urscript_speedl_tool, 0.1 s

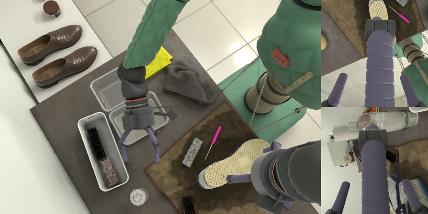R -38 795 73, 15 39 -91, -56 79 25, 102. L 202 600 15, 0 100 0, -57 0 82, 102. Camera 1706, 0 96 27, 100 0 0

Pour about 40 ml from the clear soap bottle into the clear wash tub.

speedl(in_tool([0.032, 0.017, 0.071, 0.00, 0.00, 0.00]), a=5) # right
rq_move(0) # right
speedl(in_tool([0.000, 0.000, 0.000, 0.00, 0.00, 0.00]), a=5) # left
rq_move(0) # left
